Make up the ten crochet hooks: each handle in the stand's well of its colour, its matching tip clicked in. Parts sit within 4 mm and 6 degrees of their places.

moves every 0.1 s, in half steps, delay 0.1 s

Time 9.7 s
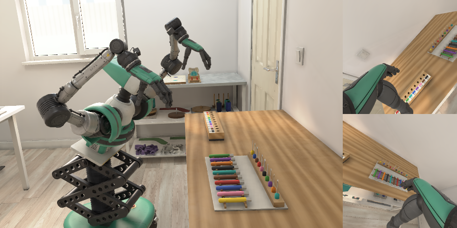C516 R480563506500600500596500471096t515488623i521606624m504606625r487607622l472604602e390567511 L525548609500600500405500530096t515512623i521394624m504394625r487393622l472396602e496552683

hold
Lm500502500
Li498500500m500519499r500511501l500502501
Li496500500m500544485r500542494l502524507
Li495500500m502556462r502564467l506554496
Lm502542456r503552448l507562468
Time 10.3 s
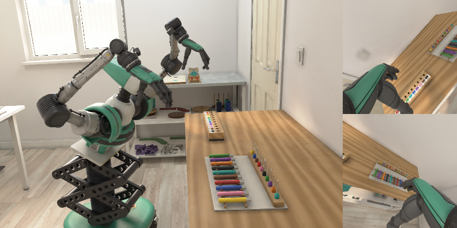C516 R480563506500600500596500471096t515488623i521606624m504606625r487607622l472604602e390567511 L525548609500600500405500530092t515512623i519394624m504415623r487409622l472402605e496552683

Li498500500m502519468r502524453l504539454
Ll502512462
Lm500501493
Li500501500m500500495r500500497
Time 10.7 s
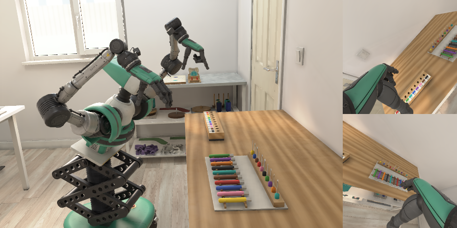C516 R480563506500600500596500471096t515488623i521606624m504606625r487607622l472604602e390567511 L525548609500600500405500530071t515512623i516395624m506457579r490460568l478461563e496552683

Lt500494501i500506501l500500498
L500498500t500489501i500511501
Lt500488501i500514501
Lt500487500i500514500
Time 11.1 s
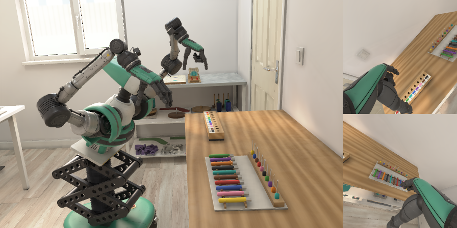C516 R480563506500600500596500471096t515488623i521606624m504606625r487607622l472604602e390567511 L525548609500600500405500530063t515507624i516401625m506456574r490460566l478461560e496552683

R498498501 Lt500487500i500513500
Lt499487500i499513500
Lt500487500i500513500
Lt500488500i500512500
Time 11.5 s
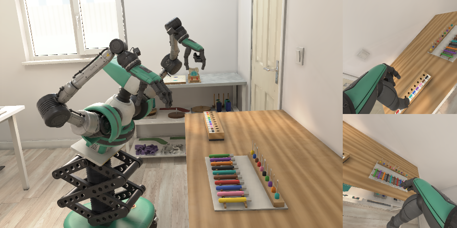C516 R480563506500600500596500471096t515488623i521606624m504606625r487607622l472604602e390567511 L525548609500600500405500530035t515489624i515420625m506456574r490460566l478461560e496552683

Lt500490500i500512500
Lt500491500i500510500
Lt500491500i500505500
Lt501500500
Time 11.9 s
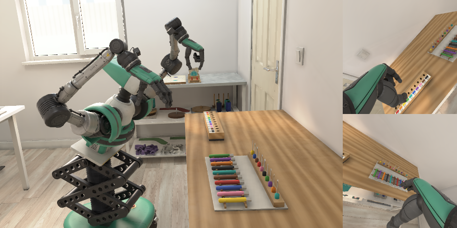C516 R480563506500600500596500471096t515488623i521606624m504606625r487607622l472604602e390567511 L525548609500600500405500530018t515478624i515433625m506457574r490460566l478461560e496552683

Lt501485496i502517495m500500499r500500499l501500498
Lt500498500i500502500m500500501r501500500l501500500
Lt499497501r500500501
Lt501491498i501507498m500500499r500500499l500500499
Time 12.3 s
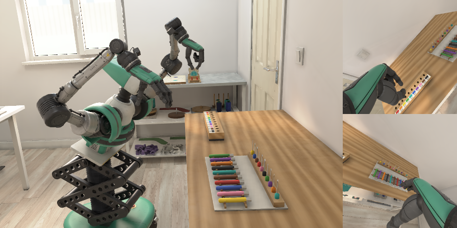C516 R480563506500600500596500471096t515488623i521606624m504606625r487607622l472604602e390567511 L525548609500600500405500530002t516467623i517444623m506457574r490460565l479461559e496552683

Lt503472489i505526488m500500497r500500497l500500497
Lt500502500i499496501m500500499r500499500l500500501
Lm500500501r500500501l500500501
Lt499510503
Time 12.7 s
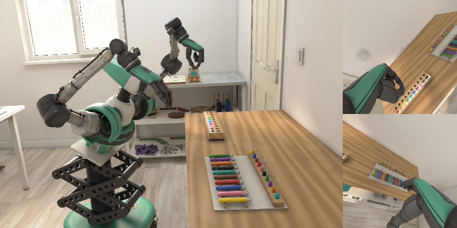C516 R480563506500600500596500471096t515488623i521606624m504606625r487607622l472604602e390567511 L525548609500600500405500530000t516462622i517446623m506456573r490460565l479461559e496552683

Lr500500501
B501498500
B502493500
B505487501
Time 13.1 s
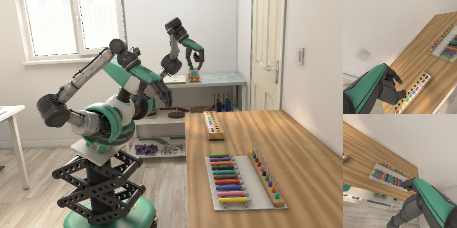C516 R480563506500600500596500471096t515488623i521606624m504606625r487607622l472604602e390567511 L525548609500600500405500530008t515470624i515437625m506456574r490460566l478461559e496552683

B507480501
R501502496 B510473501
B512466501
B515460502
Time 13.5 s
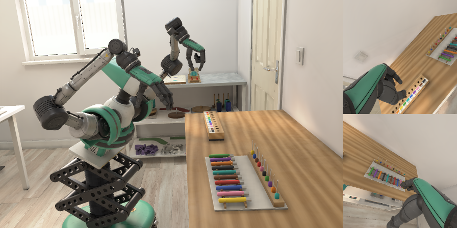C516 R481563499500600499596500471096t515488623i521606624m504606625r487607622l472604602e391567502 L525548601500600500404500530008t515470624i515437625m506456574r490460566l478461559e496552674

B516455502
B518450503
B520446503
B522442503
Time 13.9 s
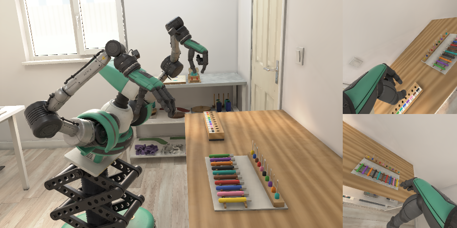C516 R483563479500600500596500471096t515488623i521606624m504606625r487607622l472604602e393567482 L526548582500600500404500529008t515470624i515437625m506456574r490460566l478461559e496552655

B522438502
B523435503
B524433503
B525431503
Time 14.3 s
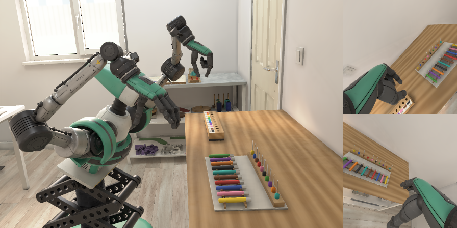C516 R485563452500600500596500472096t515488623i521606624m504606625r487607622l472604602e395567455 L528548555500600500404500528008t515470624i515437625m506456574r490460566l478461559e498552628

B525430503
B526430504
B525431503
B525433503
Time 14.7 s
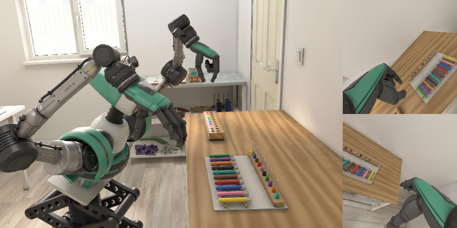C516 R489563417500600500596500473096t515488623i521606624m504606625r487607622l472604602e399567423 L530548521500600500404500527008t515470624i515437625m506456574r490460566l478461559e499552598

B524435503
B523437503
B521440503
B520444503
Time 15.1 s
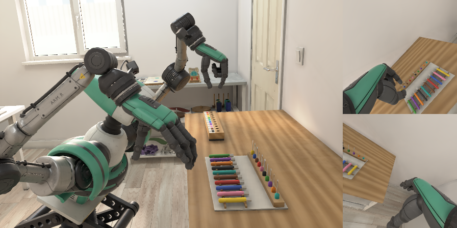C516 R493563389500600500597500474096t515488623i521606624m504606625r487607622l472604602e402567394 L533548493500600500403500526008t515470624i515437625m506456574r490460566l478461559e501552569

B519448502
B517453502
B515459502
B513465502
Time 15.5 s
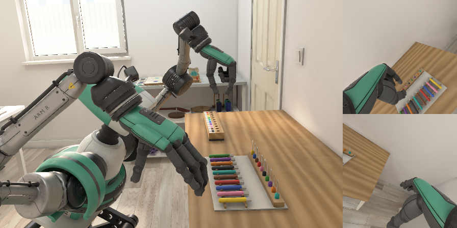C516 R495563367500600500597500475096t515488623i521606624m504606625r487607622l472604602e405567370 L535548471500600500403500525008t515470624i515437625m506456574r490460566l478461559e502552546

B511471501
B508477501
B506483501
B503490501
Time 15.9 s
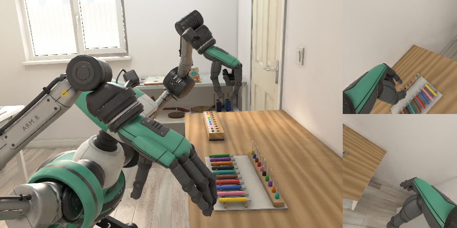C516 R497563355500600500597500475096t515488623i521606624m504606625r487607622l472604602e407567356 L536548459500600500403500525008t515470624i515437625m506456574r490460566l478461559e503552533

hold
hold
hold
R498492501 L496492501
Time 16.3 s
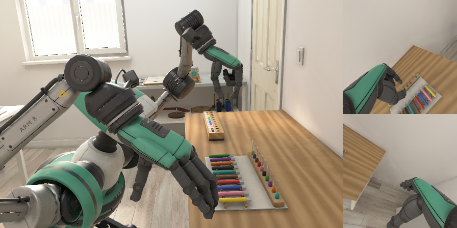C516 R497563354500600500597500475096t515488623i521606624m504606625r487607622l472604602e407567354 L536547458500600500403500525008t515470624i515437625m506456574r490460566l478461559e503552530

R496480499e492480502 L494478500e510496489
R492464502499500498500e486462502 L492462500499500498500e511486487
R490450503e483446505 L490450503e505472488
R492448502499500498500e486438508 L493448504499500498500e500468485
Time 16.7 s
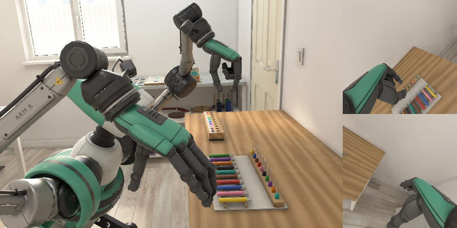C516 R496557354501600499597499475096t515488623i521606624m504606625r487607622l472604602e406562354 L535541458501600500403501525008t515470624i515437625m506456574r490460566l478461559e504550528

R498446501e488436509 L498448501e496464485
R502454499e489440507 L502454499e495464489
R502458499e489442505 L502458499e494464493
R500458500e487444506 L500458500e493462496
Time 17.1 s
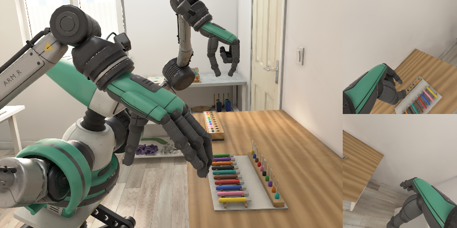C516 R495546354502600499597498475096t515488623i521606624m504606625r487607622l472604602e403549356 L534530459501600499403501525008t515470624i515437625m506456574r490460566l478461559e504542526

R498462501e488446503 L498462501e493464498
R500458500e489444505 L500460500e492464494
R502460499e491444504 L502460499e493464496
R502458499e491442506 L502460499e490462494
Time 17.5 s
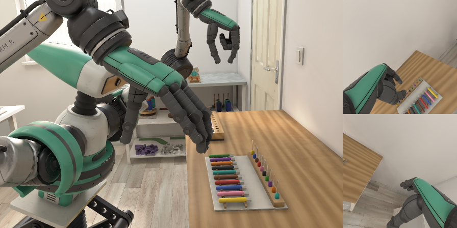C516 R495537354502600499597498475096t515488623i521606624m504606625r487607622l472604602e400537357 L534522458501600500403501525008t515470624i515437625m506456574r490460566l478461559e502534525

R502460499e491446506 L502460499e490462494
R500462500e493448504 L502464499e492466494
R502464499e493448504 L502464499e492466494
R502464499500500500500e495448503 L502464499e492466494
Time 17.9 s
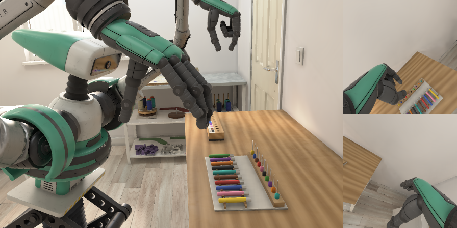C516 R496530354501600499597498475096t515488623i521606624m504606625r487607622l472604602e399525359 L535514458501600500403501525008t515470624i515437625m506456574r490460566l478461559e500526523

R502464499501500502500e497448505 L504464499501500502500e492466492
R504468499e497450503 L504468499e492468494
R504480499e496460499 L506480498e496474499
R504494499e498480499
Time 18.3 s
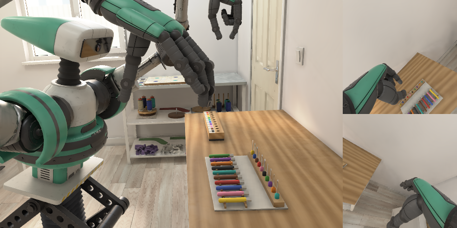C516 R496522354501600500597499475096t515488623i521606624m504606625r487607622l472604602e398514360 L535506458500600500403500525008t515470624i515437625m506456574r490460566l478461559e498519522

Re501496498 L504502501
hold
R500496500500500500500
hold
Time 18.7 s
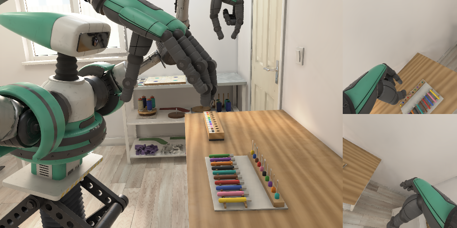C516 R497522353500600500597499475096t515488623i521606624m504606625r487607622l472604602e397511359 L536507458500600500403500525008t515470624i515437625m506456574r490460566l478461559e498518523

hold
R499496502 E512507
E538523
E572543
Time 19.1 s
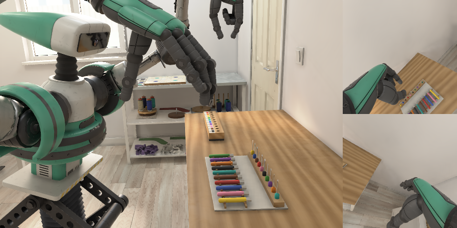C516 R497522354500600500597500475096t515488623i521606624m504606625r487607622l472604602e397511359 L536506458500600500403500525008t515470624i515437625m506456574r490460566l478461559e498518523

E599559
E611566
E603562
E576546
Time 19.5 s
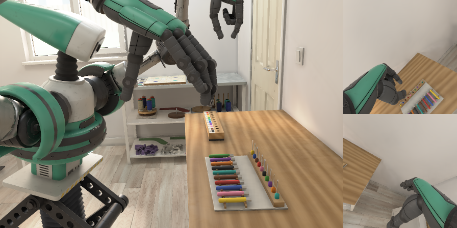C516 R497522354500600500597500475096t515488623i521606624m504606625r487607622l472604602e398511359 L536506458500600500403500525008t515470624i515437625m506456574r490460566l478461559e498518523

hold
hold
hold
hold
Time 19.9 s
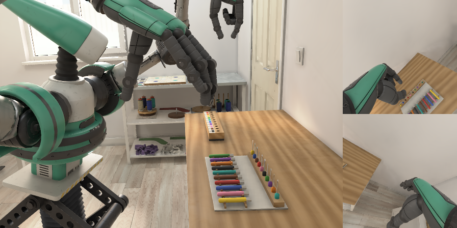C516 R497522354500600500597500475096t515488623i521606624m504606625r487607622l472604602e397511359 L536506458500600500403500525008t515470624i515437625m506456574r490460566l478461559e498518523

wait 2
L500498500
L499508502499502502500
L500524504499508504500e507516526
R500498500 L504548512496516505500e513526552
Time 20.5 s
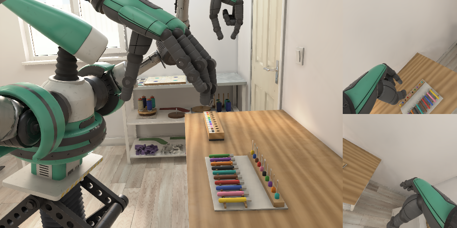C516 R497522354500600500597500475096t515488623i521606624m504606625r487607622l472604602e397511359 L536507458500600500403500526008t515470624i515437625m506456574r490460566l478461559e498518523

L506570517492524505500e514536578
L508584520490530509500e512546583
L508584520489534511500e511558573
L506582517489536513500
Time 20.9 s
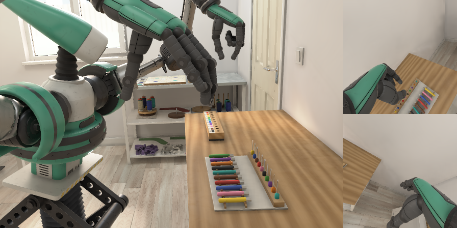C516 R497522354500600500597499475096t515488623i521606624m504606625r487607622l472604602e397511359 L537521461495600496409497541008t515470624i515437625m506456574r490460566l478461559e501525537

L504576517487538512500
L505572515488538510500
L507570515488536510500
L507570515489536511500
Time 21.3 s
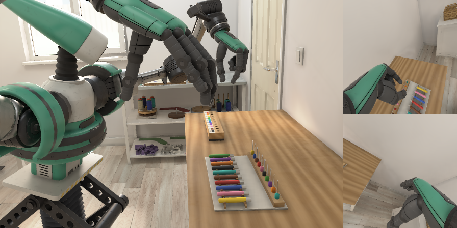C516 R497522354500600500597500475096t515488623i521606624m504606625r487607622l472604602e397511359 L538539464484598490426495567008t515470624i515437625m506456574r490460566l478461559e503540547

L507568515489536511500
L508568514489536511500
L506568513488536510500e494544517
L506570513488536510500
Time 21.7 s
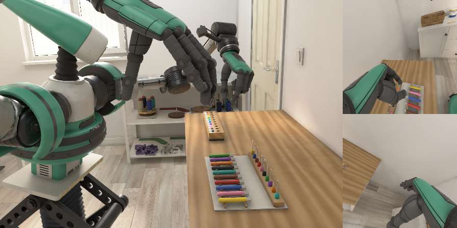C516 R497522354500600500597500475096t515488623i521606624m504606625r487607622l472604602e397511359 L539554467473596488447496584008t515470624i515437625m506456574r490460566l478461559e502552552

L507570515489536511500
L505572515489536511500
L506576513489536511500
L506582513489536511500
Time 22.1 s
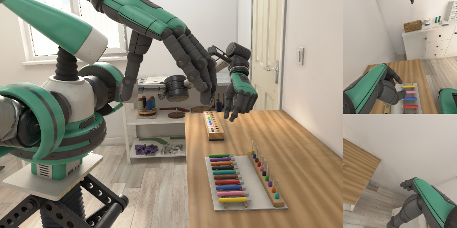C516 R497522354500600500597499475096t515488623i521606624m504606625r487607622l472604602e398511359 L540569470463592488471500596008t515470624i515437625m506456574r490460566l478461559e501561553

L507588515489536511500
L507586515490534509500
L504578512491528507500
L502562507494520504500
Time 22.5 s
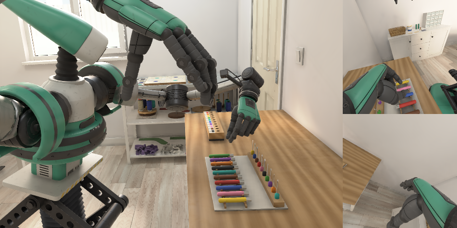C516 R497522354500600500597500475096t515488623i521606624m504606625r487607622l472604602e398511359 L541587473453588492496507600008t515470624i515437625m506456574r490460566l478461559e501570549

L501542503
L500524500500504500500
L499514502
L499508502
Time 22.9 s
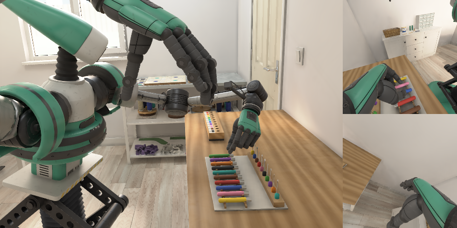C516 R497522354500600500597499475096t515488623i521606624m504606625r487607622l472604602e398511359 L541596474451587494503509600008t515470624i515437625m506456574r490460566l478461559e501574546

hold
hold
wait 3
L501498498
hold
